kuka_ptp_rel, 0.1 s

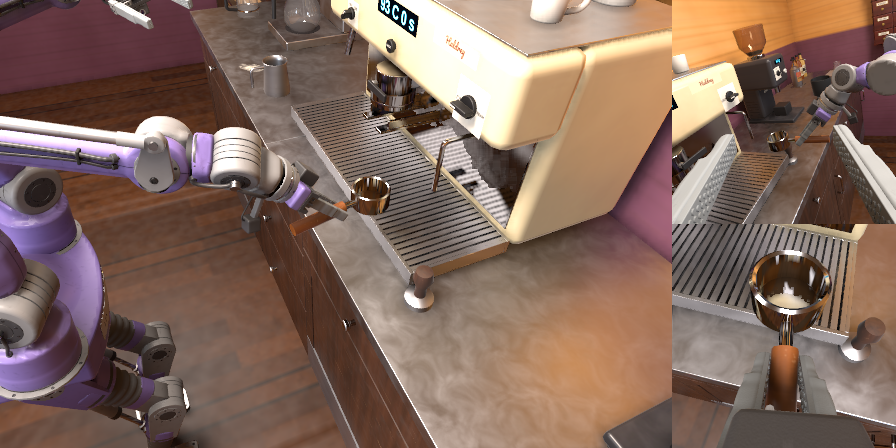R joints 17 -8 96 28 44 -39, 505 -258 189, 69 11 -71, 16 -99 1, 22. L joints 36 -24 78 89 100 74, 324 123 430, 44 -90 -7, -89 -42 -15, 80. Torso joints 287. Camera 252 -826 744, 30 66 -69, 92 -40 1

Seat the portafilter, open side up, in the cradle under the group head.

R: PTP_REL {A1 -3.83, A2 -1.01, A3 -0.49, A4 -4.66, A5 -1.59, A6 6.23}
R: GRIP(0.3)
